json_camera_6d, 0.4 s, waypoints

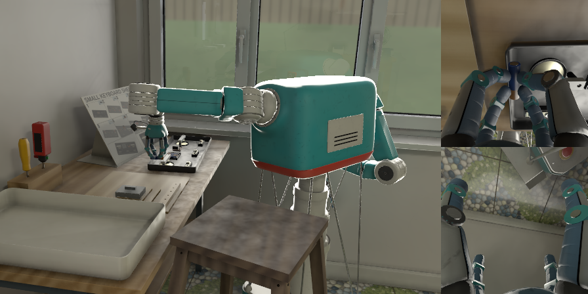R 425 232 1839, -3 97 26, -73 -20 66, 126, tips 0 -73 123, 72 0 123, 0 72 123, -72 0 123. L -242 32 1614, -2 96 29, -60 -24 76, 14, tips 0 13 122, 15 0 123, 0 -15 123, -14 0 123. Base. Camera 1291, 3 -96 -29
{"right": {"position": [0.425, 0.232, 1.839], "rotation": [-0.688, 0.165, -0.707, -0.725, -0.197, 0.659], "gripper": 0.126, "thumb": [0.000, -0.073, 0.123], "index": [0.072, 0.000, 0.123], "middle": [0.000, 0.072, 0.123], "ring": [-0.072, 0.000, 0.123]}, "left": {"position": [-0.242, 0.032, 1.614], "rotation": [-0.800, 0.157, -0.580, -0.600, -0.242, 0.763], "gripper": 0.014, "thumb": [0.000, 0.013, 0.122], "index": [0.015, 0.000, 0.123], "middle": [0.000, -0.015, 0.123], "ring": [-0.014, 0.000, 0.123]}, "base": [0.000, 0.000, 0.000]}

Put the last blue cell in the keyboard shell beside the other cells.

{"right": {"position": [0.424, 0.232, 1.839], "rotation": [-0.688, 0.164, -0.707, -0.725, -0.196, 0.660], "gripper": 0.126, "thumb": [0.000, -0.073, 0.123], "index": [0.072, 0.000, 0.123], "middle": [0.000, 0.072, 0.123], "ring": [-0.072, 0.000, 0.123]}, "left": {"position": [-0.208, -0.006, 1.757], "rotation": [-0.789, 0.159, -0.594, -0.614, -0.240, 0.752], "gripper": 0.000, "thumb": [0.000, 0.002, 0.115], "index": [-0.007, -0.002, 0.109], "middle": [0.000, 0.007, 0.109], "ring": [0.008, -0.002, 0.109]}, "base": [0.000, 0.000, 0.000]}
